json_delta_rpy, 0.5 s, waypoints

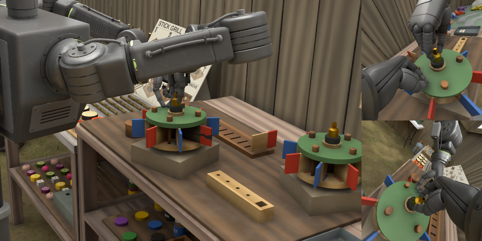R 460 -35 194, 0 0 -100, 25 97 0, 9, tips 13 24 104, 12 55 106, 5 37 55, -8 33 50, -18 33 45. L 476 23 154, -27 -32 -91, -74 67 -1, 0, tips 17 -32 103, 14 -45 103, 6 -37 60, -8 -34 54, -18 -33 48. Base. Camera -557 -1137 705, 64 68 -36, 74 -68 3

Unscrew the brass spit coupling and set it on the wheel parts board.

{"right": {"position": {"x": 0.3, "y": -1.2, "z": 1.9}, "rotation": {"roll": -1.9, "pitch": 0.5, "yaw": 0.0}, "grip": 0.14, "thumb": {"thumb_x": 0.0, "thumb_y": -2.1, "thumb_z": 0.0}, "index": {"index_x": 0.0, "index_y": 0.9, "index_z": -0.1}, "middle": {"middle_x": -0.1, "middle_y": -0.1, "middle_z": -0.1}, "ring": {"ring_x": -0.1, "ring_y": 0.1, "ring_z": -0.1}, "little": {"little_x": 0.3, "little_y": 0.4, "little_z": -0.7}}, "left": {"position": {"x": -1.6, "y": 0.2, "z": -9.2}, "rotation": {"roll": 0.1, "pitch": 0.3, "yaw": 0.1}, "grip": 0.08, "thumb": {"thumb_x": -3.9, "thumb_y": 6.4, "thumb_z": 1.9}, "index": {"index_x": -1.6, "index_y": -7.8, "index_z": 2.5}, "ring": {"ring_x": 0.0, "ring_y": -0.1, "ring_z": 0.0}, "little": {"little_x": 0.3, "little_y": 0.1, "little_z": 0.0}}, "base": {"forward": 0.0, "left": -0.2, "turn_left": 0.0}}
